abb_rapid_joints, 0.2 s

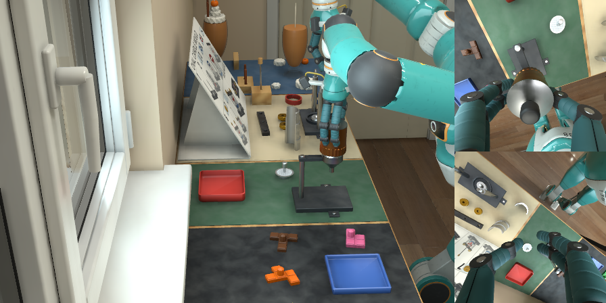R joints 138 87 -80 122 125 -96 -62, 379 -211 252, -10 4 -99, -63 77 9, 21, tips 0 -20 145, 12 18 146, -12 18 146. L joints 133 48 -80 113 -71 86 -20, 395 7 175, -1 0 -100, -41 -91 0, 48, tips 0 34 145, 12 -33 146, -12 -31 146. Torso joints 359. Base. Camera 651 1365 836, -1 -89 -46, -100 2 -2
T_ROB_R: MoveAbsJ [138.0,86.9,-80.1,121.8,124.9,-96.4,-62.1], vmax, fine, tool0;
T_ROB_R: g_MoveTo 21.2;
T_ROB_R: Set_thumb [0.0,-20.0,145.2];
T_ROB_R: Set_index [11.5,18.3,146.3];
T_ROB_R: Set_middle [-11.5,18.3,146.3];
T_ROB_L: MoveAbsJ [133.2,47.8,-79.5,113.1,-70.7,86.1,-20.4], vmax, fine, tool0;
T_ROB_L: g_MoveTo 48.4;
T_ROB_L: Set_thumb [0.0,33.7,144.9];
T_ROB_L: Set_index [11.5,-32.9,146.3];
T_ROB_L: Set_middle [-11.5,-30.8,146.3];
Set_torso [358.9];
Set_base [0.0,0.0,0.0];

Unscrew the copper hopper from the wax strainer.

T_ROB_R: MoveAbsJ [137.9,86.7,-80.1,121.6,124.8,-96.4,-62.2], vmax, fine, tool0;
T_ROB_R: g_MoveTo 21.7;
T_ROB_R: Set_thumb [0.0,-20.0,145.3];
T_ROB_R: Set_index [11.5,18.7,146.4];
T_ROB_R: Set_middle [-11.5,18.7,146.4];
T_ROB_L: MoveAbsJ [135.6,48.3,-82.6,112.4,-69.3,83.8,5.4], vmax, fine, tool0;
T_ROB_L: g_MoveTo 33.5;
T_ROB_L: Set_thumb [0.0,4.6,134.9];
T_ROB_L: Set_index [11.5,-8.5,139.4];
T_ROB_L: Set_middle [-11.5,-9.3,140.2];
Set_base [0.1,0.0,0.0];
